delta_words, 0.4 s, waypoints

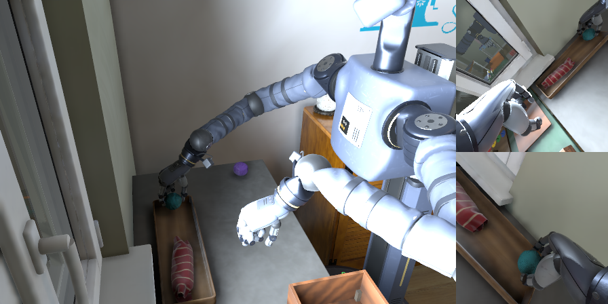R -188 780 1024, -6 100 -3, -89 -7 -45, 32, tips 15 14 124, 15 77 125, 6 44 63, -10 42 56, -22 41 51. L 60 618 660, 0 100 0, 100 0 -2, 22, tips 15 -21 124, 16 -73 126, 6 -43 74, -10 -40 66, -21 -39 59. Base. Camera 842, 0 50 86, 100 1 0

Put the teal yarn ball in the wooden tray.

R down 25 tipaway 0 close 15t501513499i501488499m500500500r500500500l500500501 L right 0 open 1t500501501i500500500m500500500r500500500l500500499 B500500500
